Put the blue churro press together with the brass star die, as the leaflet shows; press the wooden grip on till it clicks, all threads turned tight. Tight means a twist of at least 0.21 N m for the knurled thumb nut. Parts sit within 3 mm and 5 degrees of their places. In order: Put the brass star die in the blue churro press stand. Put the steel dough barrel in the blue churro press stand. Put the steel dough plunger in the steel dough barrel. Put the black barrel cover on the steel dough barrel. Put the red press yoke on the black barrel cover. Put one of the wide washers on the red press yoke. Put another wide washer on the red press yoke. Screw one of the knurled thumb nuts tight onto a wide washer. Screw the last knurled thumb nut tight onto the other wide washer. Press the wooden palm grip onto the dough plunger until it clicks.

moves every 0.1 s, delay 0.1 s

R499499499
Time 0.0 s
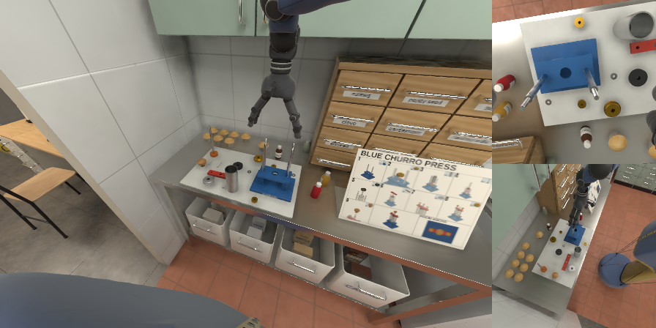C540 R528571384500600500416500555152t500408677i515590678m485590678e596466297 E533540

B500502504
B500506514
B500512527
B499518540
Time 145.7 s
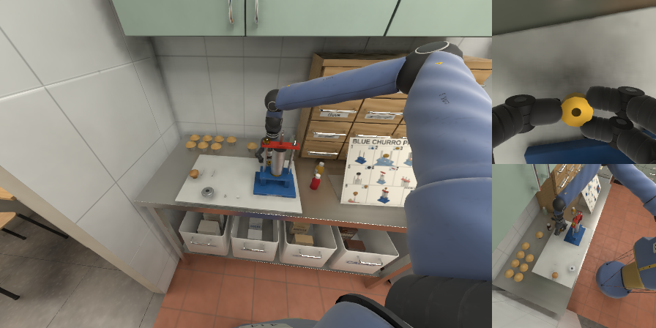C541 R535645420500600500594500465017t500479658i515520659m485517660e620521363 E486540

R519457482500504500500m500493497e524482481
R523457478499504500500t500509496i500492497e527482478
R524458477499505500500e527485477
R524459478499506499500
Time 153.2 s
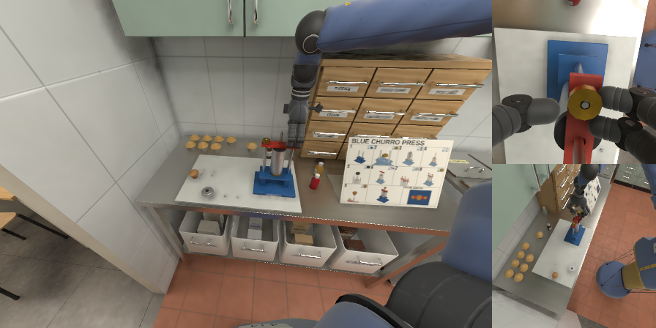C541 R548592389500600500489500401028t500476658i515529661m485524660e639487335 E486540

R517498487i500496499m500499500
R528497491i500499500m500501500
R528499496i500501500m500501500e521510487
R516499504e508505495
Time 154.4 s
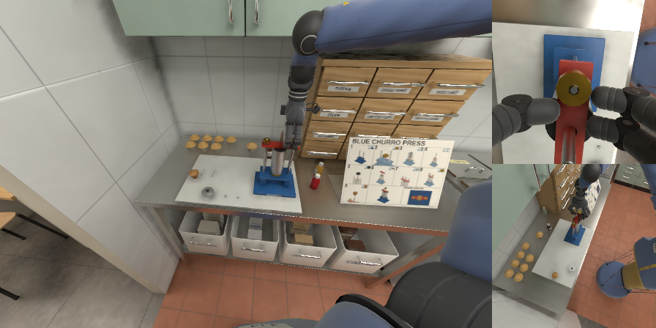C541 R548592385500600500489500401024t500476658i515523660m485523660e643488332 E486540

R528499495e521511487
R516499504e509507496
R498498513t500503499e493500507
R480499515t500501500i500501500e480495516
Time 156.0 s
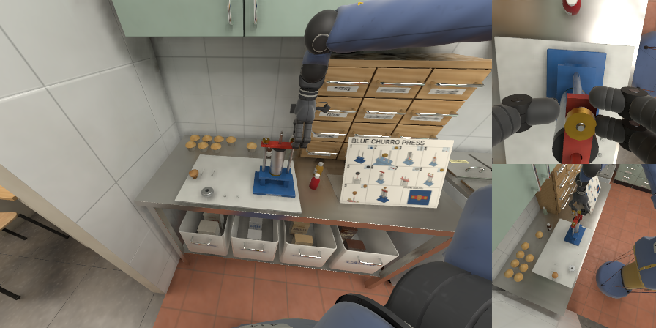C540 R552592390500600500489500401028t500476659i515524660m485528661e641488334 E486540

R480499490
R499500486i500492498m500499500
R517498487
R528498490i500499500
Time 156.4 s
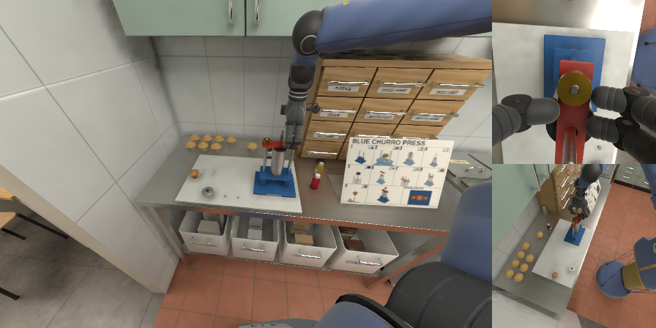C541 R547592386501600500489500401025t500476659i515524660m485522660e640487334 E486540

R528499496
R515499504t500505498i500501500
R498498512e492497506
R480499515
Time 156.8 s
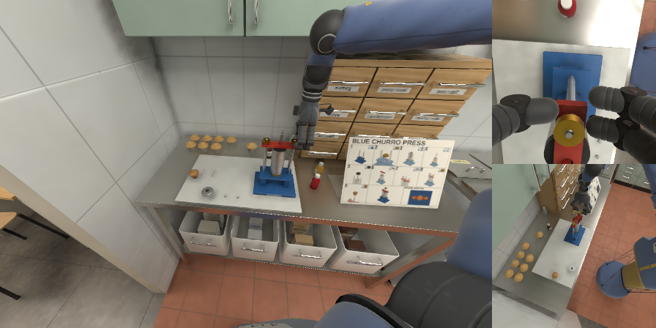C541 R556592387499600500488500401025t500475659i515522660m485524660e646490330 E486540

R470499510
R471500499m500492498
R480499490m500496499
R499499487i500493498m500499500
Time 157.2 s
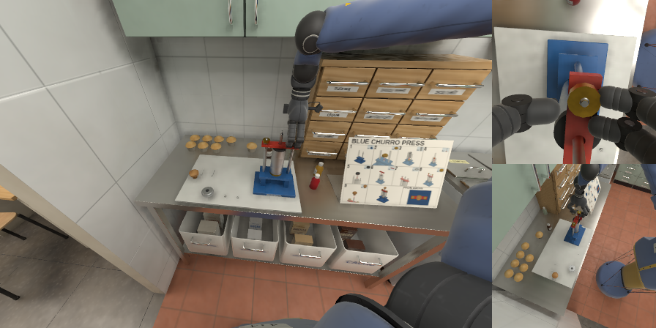C541 R547592389500600500489500401027t500476658i515527661m485523660e639488335 E486540

R517498487i500496499e519506487
R528498490t500499500i500499500e525509483
R528499495e521511487
R516499504t500505498
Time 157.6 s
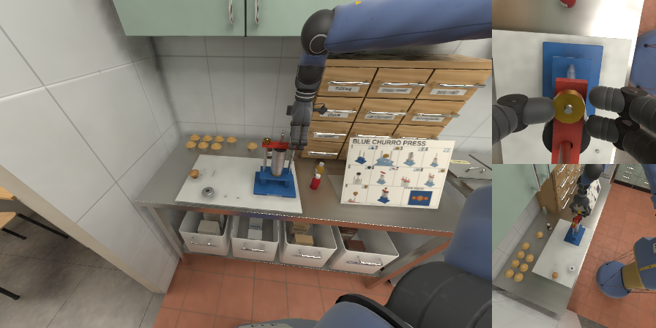C541 R553592385500600501489501401028t500471660i515522660m485522660e646489330 E486540

R498498513
R479499515t500501500
R470499510
R471500499m500492498e481493512
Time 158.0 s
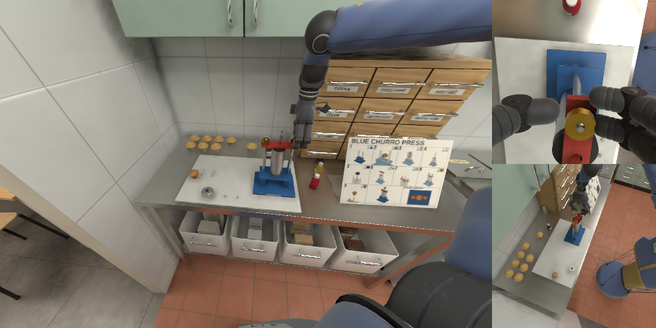C540 R552592390500600500489500401028t500476658i515524660m485528662e641489334 E486540

R479499490
R498499487i500492497m500499499
R517498487
R529498490i500499500m500501500
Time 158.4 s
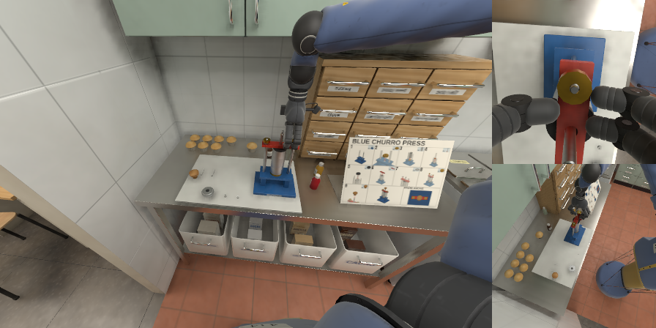C541 R548592386500600500489500401024t500475658i515523660m485522660e643489332 E486540

R528499496
R515499504t500505498e507505496
R498498512i500501500e492497506
R480498515t500501500e480494515
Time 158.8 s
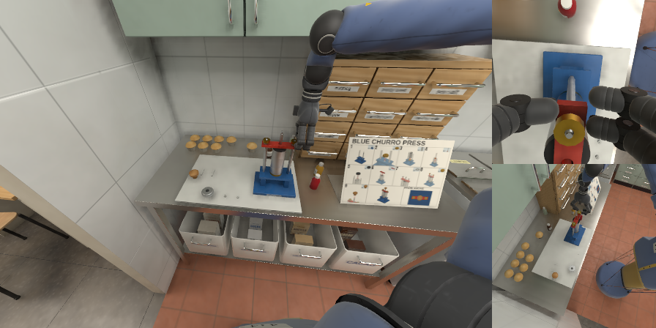C541 R556592387500600500488500401025t500475658i515522660m485524660e645490330 E486540

R470499510m500496499e477494517
R470500499m500492498e482495513
R481499491i500494499e494498504
R505499492i500492498m500499500
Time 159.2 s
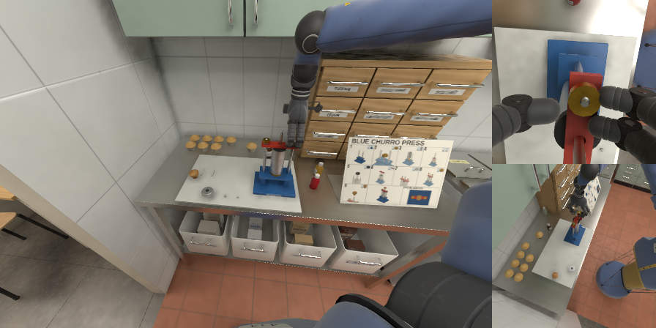C541 R547592389500600500489500401028t500476659i515529662m485524660e639488335 E486540

R519498494i500494498
R514498496
hold
Ri500501501
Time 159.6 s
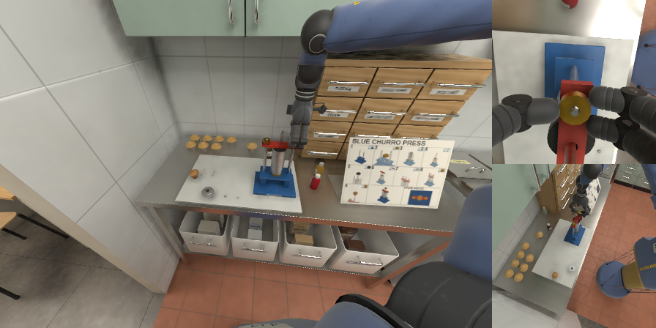C541 R551592387500600500488500401023t500476659i515521659m485522660e643489332 E486540

Ri500502501
Rt500499500
hold
R501499498i500501500
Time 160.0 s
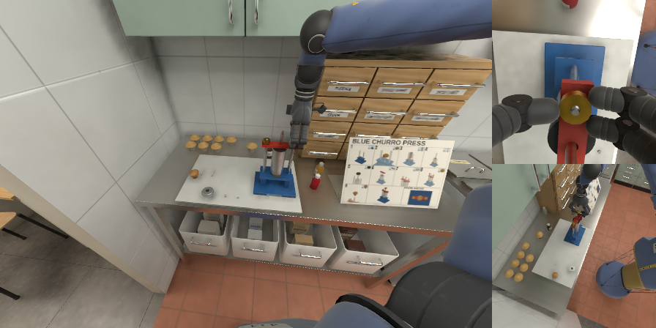C541 R551592387500600500488500401024t500475659i515522660m485522660e643489332 E486540

R500499498
hold
Rt500501500
hold
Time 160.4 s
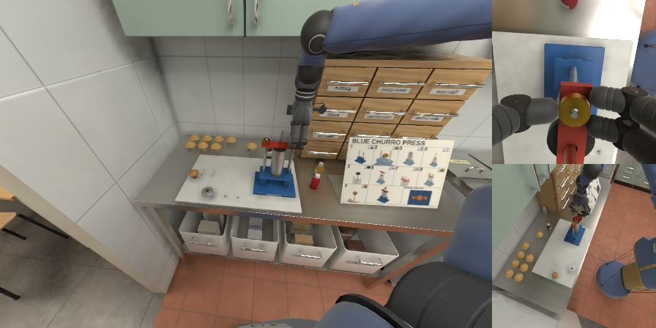C541 R551592387500600500488500401025t500475659i515523660m485522660e643489332 E486540

R500499498
R508499494
R517498490
R515498496
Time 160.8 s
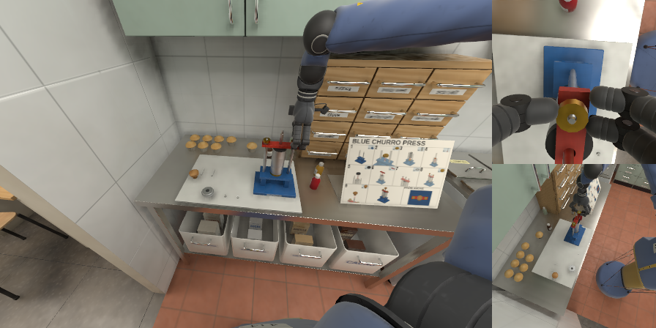C541 R556592385500600500489500401026t500475659i515523660m485522660e648491329 E486540

R506498507t500501499
R489499514e486495511
R474499514e476490516
R469499505m500494498
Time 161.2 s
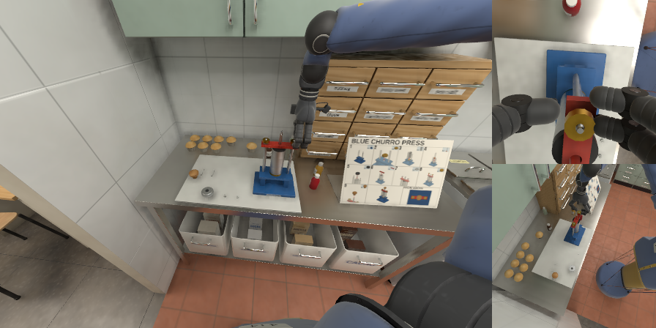C540 R554592389500600500489500401028t500476658i515523660m485530662e645491331 E486540

R473499493m500492497
R489499487i500492499m500497499
R509499486i500494498m500499500
R524498488i500498499m500501500
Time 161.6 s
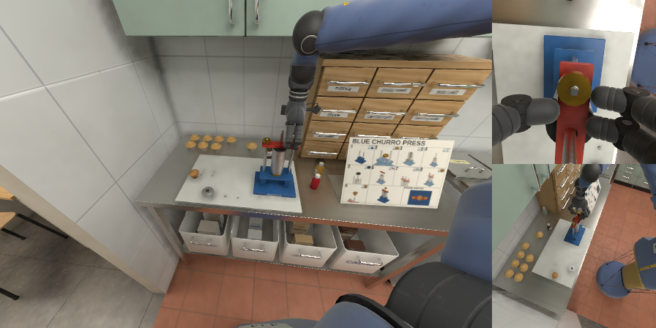C541 R549592386500600500488500401025t500475658i515523660m485522660e642489333 E486540

R530498493e522504481
R522499500i500501500m500501500e510493485
R507497509t500504499e497491496
R488498514t500501500e485492509
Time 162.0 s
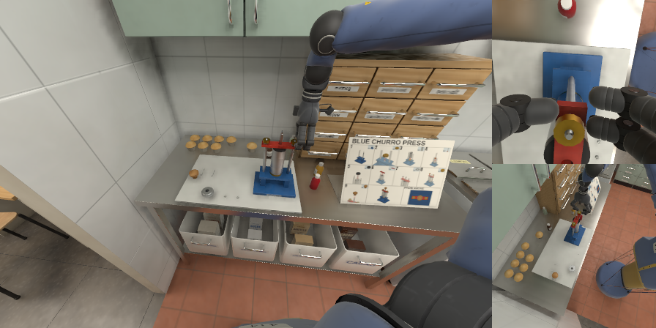C541 R557592386500600500488500401025t500475658i515523660m485523660e646488328 E486540

R474499514
R470499505m500494498
R473499493m500492498
R487499487i500493499m500497499
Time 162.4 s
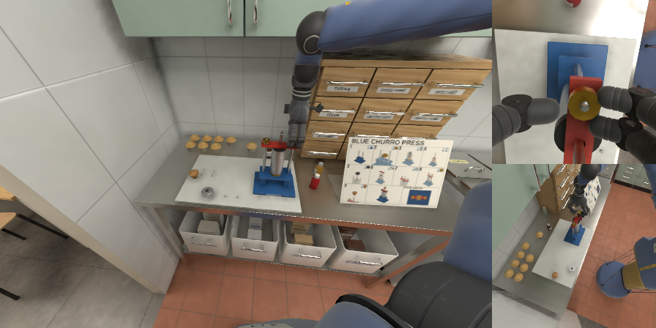C541 R547592389500600500489500401027t500476659i515527661m485523660e638484333 E486540

R506498486i500494499m500499500
R523498489i500498500e523508485
R531498493m500501500e525510483
R525499499i500501500e516509490
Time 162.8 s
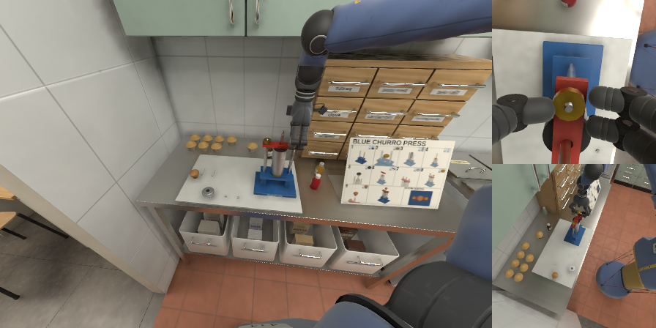C541 R555592385500600500489500401028t500472660i515522660m485522660e646486327 E486540

R509499508t500505498
R488499514t500501499
R473499514m500499500
R468499505m500494499
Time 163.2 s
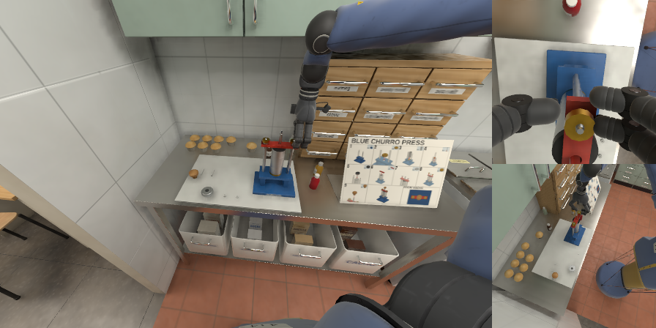C540 R553592389500600500489500401028t500476658i515523660m485530662e643486330 E486540

R473499493m500491498e486494509
R488498488i500492497m500497499
R508498486500500500500t500500501i500494498
R516498493500491501500i500498500m500501500
